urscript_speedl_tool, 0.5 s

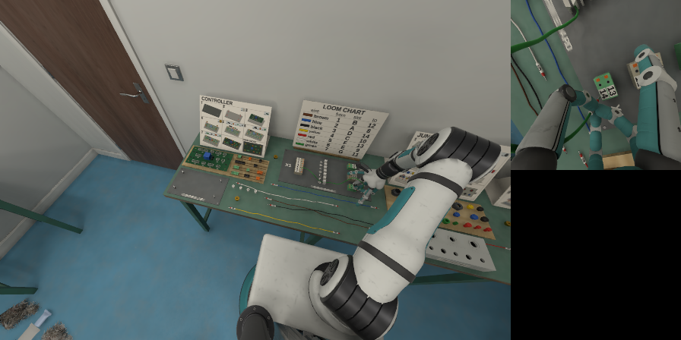R 533 856 447, -24 97 1, 97 24 -5, 1, tips 0 -7 133, 89 -29 145, 5 5 131, -7 9 134, -89 -29 145. Base. Camera 1761, 0 83 55, 100 0 0

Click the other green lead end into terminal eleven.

speedl(in_tool([-0.016, -0.015, -0.091, -0.01, 0.02, 0.82]), a=5)
rq_move(255)
set_thumb([0.000, 0.000, 0.000])
set_index([0.000, 0.000, 0.000])
set_middle([0.000, 0.000, 0.000])
set_ring([0.000, 0.000, 0.000])
set_little([0.000, 0.000, 0.000])
set_base([0.000, 0.000, 0.000])
